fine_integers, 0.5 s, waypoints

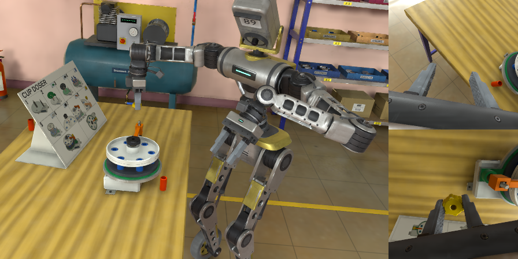R 420 -254 196, 0 0 -100, 48 88 0, 31. L 479 260 242, 67 -6 -74, -8 -100 0, 60. Base. Camera 1194 853 761, -63 -64 -44, -74 67 9
41981,-25415,19574,7807,30382,-20,3108,47888,26021,24157,29026,-1236,11162,6030,0,0,0

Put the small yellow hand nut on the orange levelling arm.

45496,-19141,20571,1945,31318,-16,12,47896,26025,24144,29021,-1239,11157,6030,-19,-2,1
